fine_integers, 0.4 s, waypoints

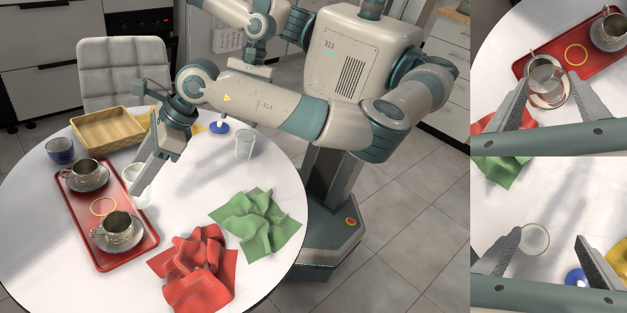R 455 -103 879, 28 13 -95, 42 -91 0, 86. L 833 -37 910, 42 -25 -87, -50 -87 0, 63. Camera 1058 428 1409, -58 -50 -64, -72 69 11
45548,-10261,87941,-29660,-6583,-4649,8574,83338,-3730,91048,28148,-7519,7392,6305

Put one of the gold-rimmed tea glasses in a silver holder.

44375,-8771,87297,-29685,-6613,-4450,8574,88858,-4616,89435,28587,-6380,7642,6044
